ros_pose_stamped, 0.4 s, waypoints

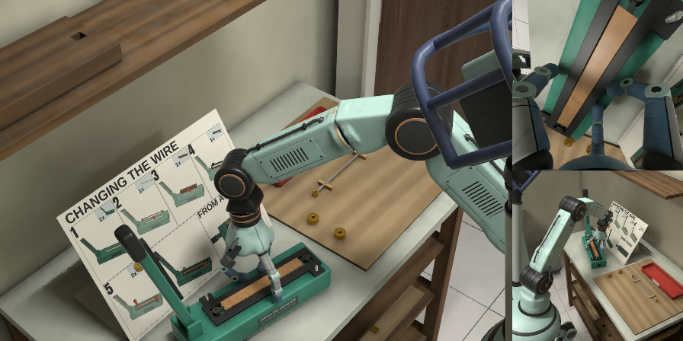R 425 268 63, -18 6 -98, 96 -22 -19, 60, tips 0 -69 147, 19 11 133, -20 12 133. Base. Camera -242 953 1214, 51 -54 -67, -75 -66 -4
pose: {position: {x: 0.4254, y: 0.2675, z: 0.0628}, orientation: {x: -0.780, y: -0.618, z: 0.053, w: 0.081}}
gripper: {position: 0.0605}
thumb: {thumb_x: 0.0000, thumb_y: -0.0691, thumb_z: 0.1465}
index: {index_x: 0.0194, index_y: 0.0114, index_z: 0.1326}
middle: {middle_x: -0.0200, middle_y: 0.0115, middle_z: 0.1327}
base: {forward: 0.0000, left: 0.0000, turn_left: 0.000}

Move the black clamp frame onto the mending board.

pose: {position: {x: 0.4216, y: 0.2684, z: 0.0631}, orientation: {x: -0.775, y: -0.624, z: 0.053, w: 0.081}}
gripper: {position: 0.0593}
thumb: {thumb_x: 0.0000, thumb_y: -0.0650, thumb_z: 0.1466}
index: {index_x: 0.0197, index_y: 0.0115, index_z: 0.1330}
middle: {middle_x: -0.0204, middle_y: 0.0115, middle_z: 0.1326}
base: {forward: 0.0001, left: -0.0001, turn_left: 0.000}
